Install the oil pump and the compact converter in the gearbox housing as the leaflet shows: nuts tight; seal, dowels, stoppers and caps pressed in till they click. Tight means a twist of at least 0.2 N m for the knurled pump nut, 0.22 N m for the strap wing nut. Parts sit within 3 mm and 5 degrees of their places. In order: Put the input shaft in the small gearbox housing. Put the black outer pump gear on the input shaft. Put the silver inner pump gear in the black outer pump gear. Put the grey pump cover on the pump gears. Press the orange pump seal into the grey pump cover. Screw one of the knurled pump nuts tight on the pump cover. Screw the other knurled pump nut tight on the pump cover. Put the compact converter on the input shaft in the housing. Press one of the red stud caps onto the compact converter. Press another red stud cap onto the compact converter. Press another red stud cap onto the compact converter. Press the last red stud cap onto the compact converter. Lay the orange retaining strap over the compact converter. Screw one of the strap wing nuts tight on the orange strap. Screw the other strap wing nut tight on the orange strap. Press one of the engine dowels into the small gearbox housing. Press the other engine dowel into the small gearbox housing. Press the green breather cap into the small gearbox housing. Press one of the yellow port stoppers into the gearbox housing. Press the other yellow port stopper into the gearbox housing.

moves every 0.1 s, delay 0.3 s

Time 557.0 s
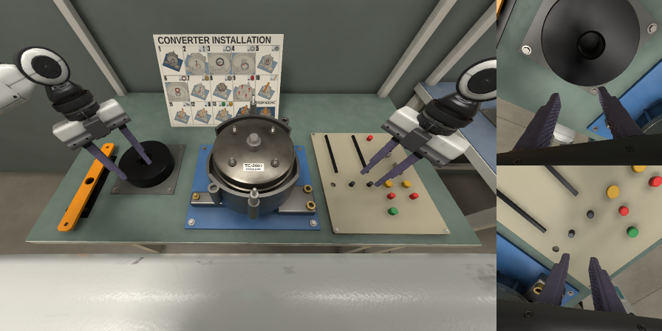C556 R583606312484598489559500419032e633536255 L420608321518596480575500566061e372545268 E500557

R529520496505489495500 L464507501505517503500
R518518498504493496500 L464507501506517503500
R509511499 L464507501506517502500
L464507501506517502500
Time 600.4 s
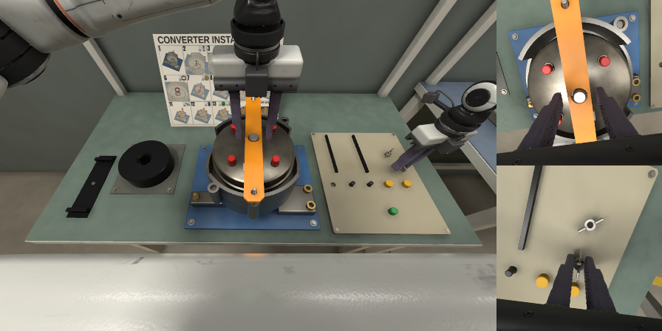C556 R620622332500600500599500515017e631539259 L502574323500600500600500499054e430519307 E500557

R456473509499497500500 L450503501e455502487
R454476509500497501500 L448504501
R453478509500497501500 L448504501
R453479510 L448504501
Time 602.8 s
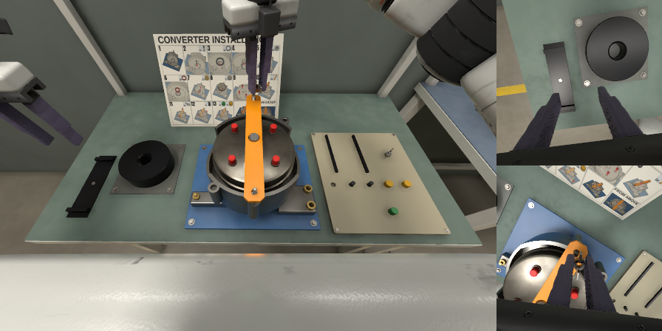C556 R504569356500600499592500539017e559519308 L390582325500600500600500499060e365529256 E500557

R500506500
R500513501
R500514501
R500512500
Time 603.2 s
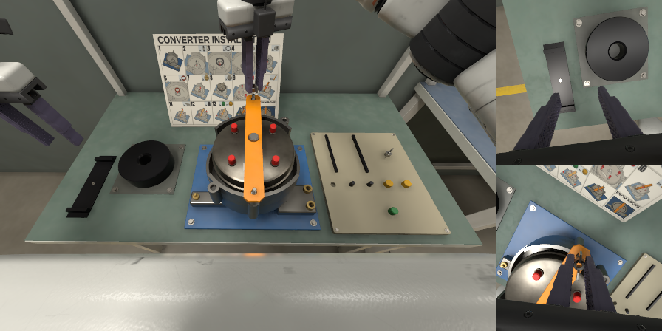C556 R503570356500600500592500539017e558519308 L390582325500600500600500499060e365529256 E500557

R500507500
R500503500500503500500
R500502500499518500500e499498500
R500502500499535500500
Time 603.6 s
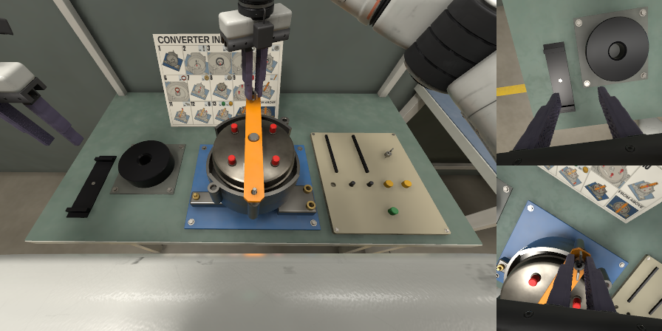C556 R503575356500600500592500539017e559522308 L390582325500600500600500499060e365529256 E500557

R500502500500543500500
R500502500500544500500
R500503500500544500500e501499500
R500503500500544500500
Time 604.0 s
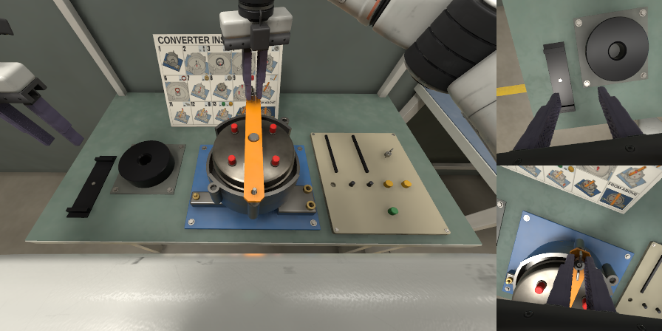C556 R503575356500600500599500513017e559521308 L390583325500600500600500499060e365529256 E500557

R500503500500544500500
R500502500500544500500
R500502500500544500500
R500502500500541500500e501499500
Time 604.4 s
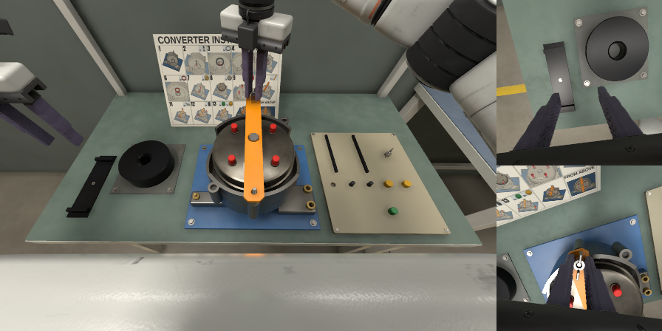C556 R503575356500600500586500448017e559521308 L390582325500600500600500499060e365529256 E500557

R500502500500525500500
hold
R500502500500502500500
hold
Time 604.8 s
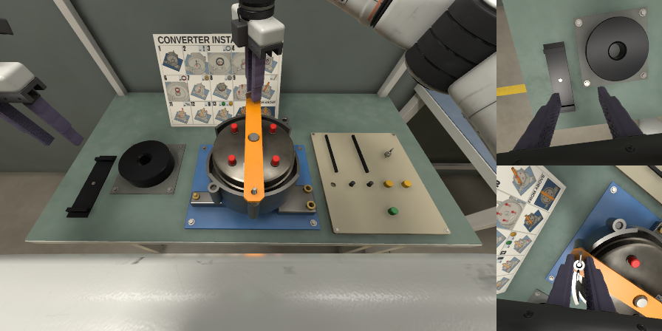C556 R503575356500600500537500407017e559522308 L390582325500600500600500499060e365529256 E500557

hold
R500500500
hold
hold
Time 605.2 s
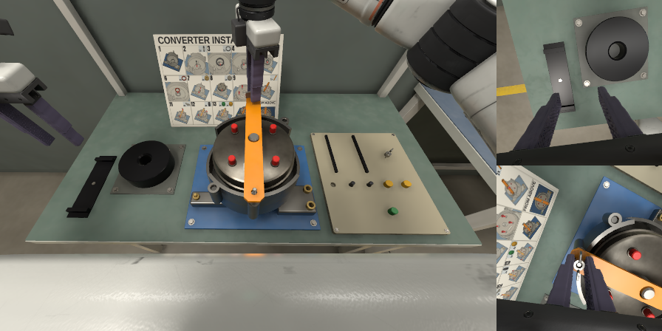C556 R503575356500600500529500404017e559521308 L390583325500600500600500499060e365529256 E500557

hold
R500500500500500500535
hold
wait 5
R501500497
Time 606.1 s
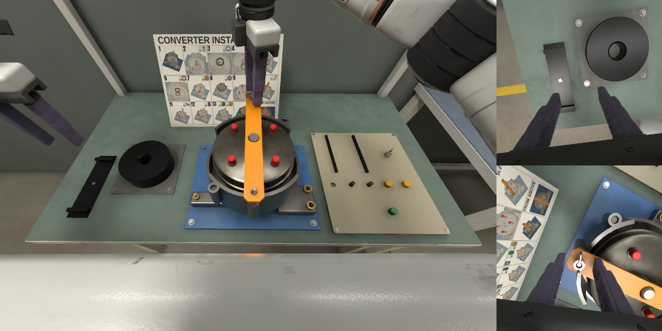C556 R503575356500600500529500404052e559521308 L390583325500600500600500499060e365529256 E500557

R503499493
R512499493500497500500
R523499496500493500500
R523500492499491500500
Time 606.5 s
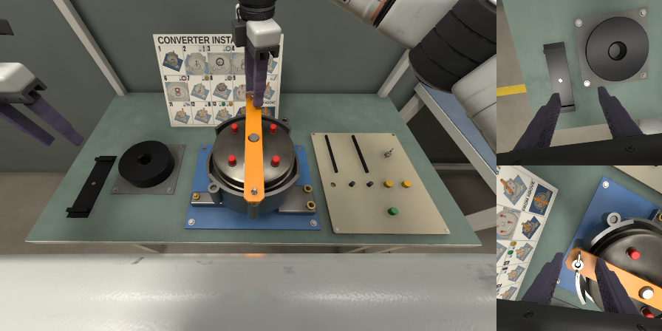C556 R504575355500600500529500404052e560521308 L390583325500600500600500499060e365529256 E500557

R516501484499491500500
R503501480500491500500
R491500479499491500500
R481500484499491500500
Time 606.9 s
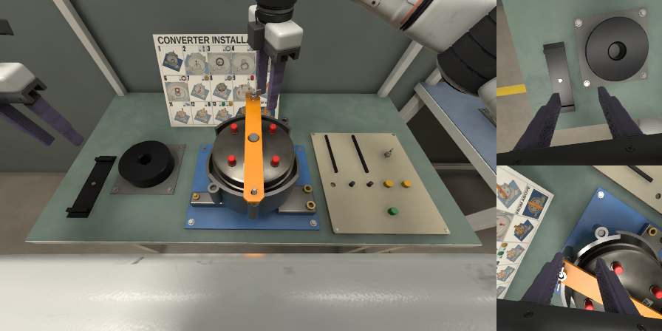C556 R511575351500600500539500408052e569522307 L390583325500600500600500499060e365529255 E500557

R475500492499490500500
R477500503499490500500
R485500515500491500500
R496500522500491500500
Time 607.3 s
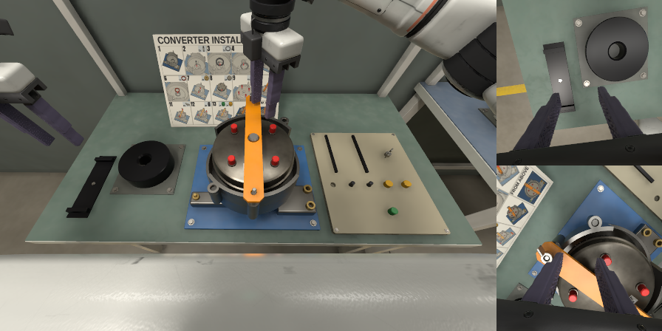C556 R507575344500600500552500414052e572523307 L390583325500600500600500499060e365529256 E500557

R508500526501491500500
R519500523501491500500e503496500
R527500516500492500500e515496498
R527500505501492500500
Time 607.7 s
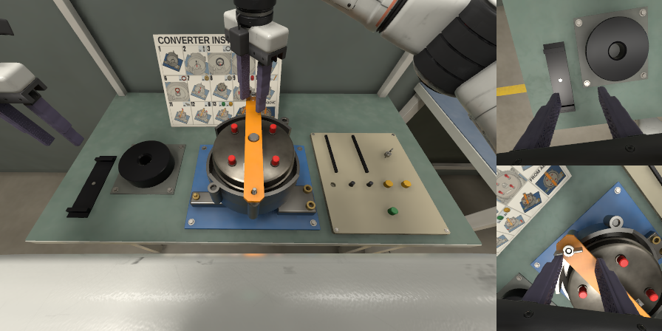C556 R503575351500600499564499423051e563523308 L390583325500600500600500499060e365529256 E500557

R521501492501491500500
R511501482500491499500
R501500477500491499500
R489500478500491500500
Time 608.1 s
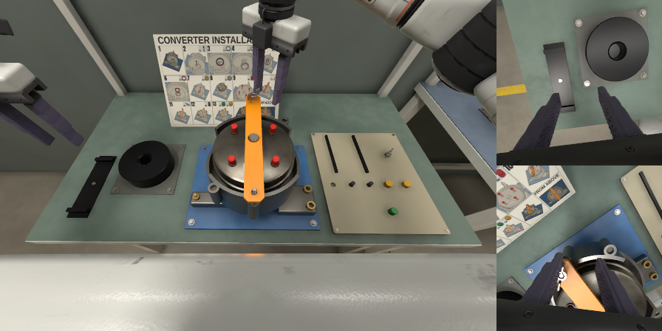C556 R513575355499600500574501432052e568522308 L390583325500600500600500499060e365529255 E500557

R480500483499491500500
R477500494499491500500
R480500508499491500500
R488500519500491500500
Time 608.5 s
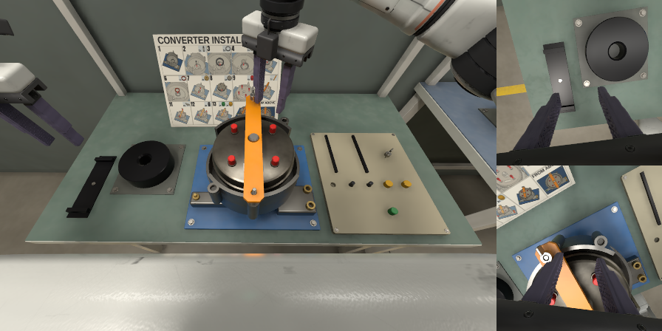C556 R511575347500600500582500443052e574523307 L390583325500600500600500499060e365529256 E500557

R496500526500491500500
R508500528500491501500
R518500526501491501500
R523500514501492500500
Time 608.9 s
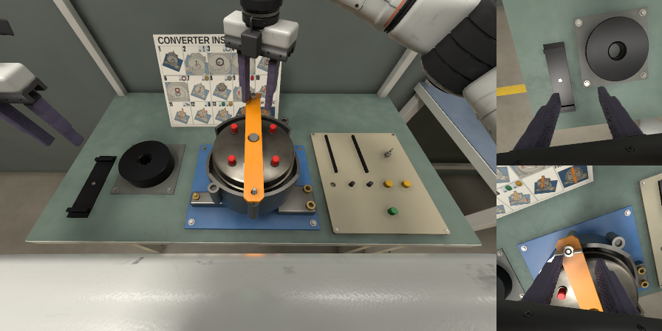C556 R505575351501600499589499455051e565523308 L390583325500600500600500499060e365529256 E500557

R522500501501492500500
R517501489501491500500e526500498
R511501479500491499500
R500500475499491499500
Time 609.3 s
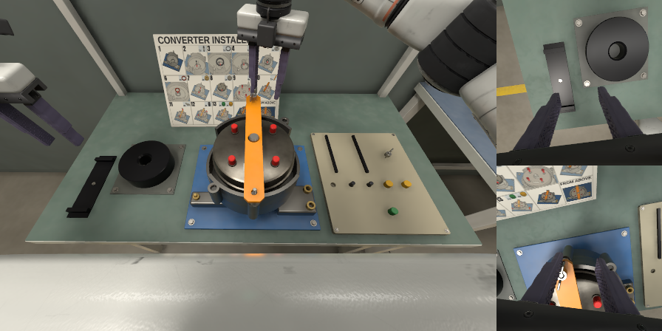C556 R512575359499600499595500468052e564523308 L390583325500600500600500499060e365529255 E500557

R489500477499491500500
R482500487499491500500
R479500499500491500500
R481500512500491500500
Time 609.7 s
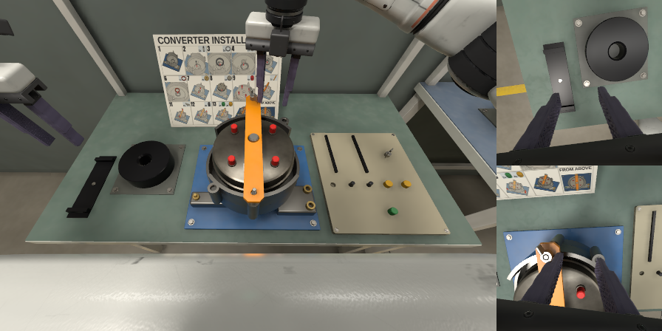C556 R514576351500600500598500481052e573523307 L390583325500600500600500499060e365529255 E500557

R485500522500490500500
R495500530500491500500
R505500531500491501500
R515500522500491501500
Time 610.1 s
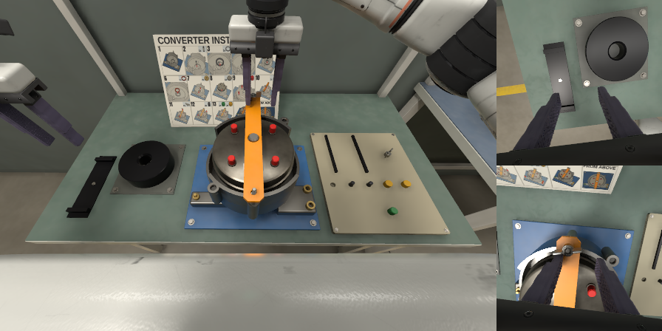C556 R507576352501600500600499495051e567523308 L390583325500600500600500499060e365529256 E500557

R520500510501492500500
R521500497501492500500
R519501486501491500500e532500499
R510501478500491499500
